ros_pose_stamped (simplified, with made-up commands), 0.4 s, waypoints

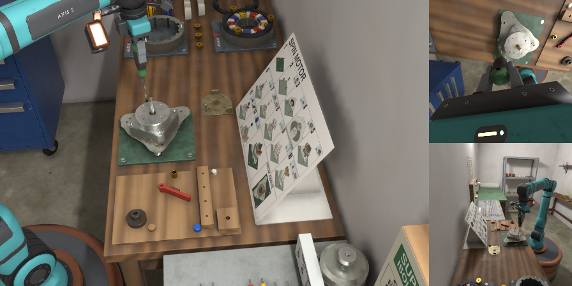R 522 181 1045, 0 0 -100, 0 -100 0, 31. Camera 233 -841 1801, 30 62 -73, 89 -46 -1
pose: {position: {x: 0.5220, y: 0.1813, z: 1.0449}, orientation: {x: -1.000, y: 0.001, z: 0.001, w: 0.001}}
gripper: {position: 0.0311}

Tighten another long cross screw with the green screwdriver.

pose: {position: {x: 0.5237, y: 0.1816, z: 1.0428}, orientation: {x: -0.895, y: 0.447, z: 0.001, w: 0.001}}
gripper: {position: 0.0216}
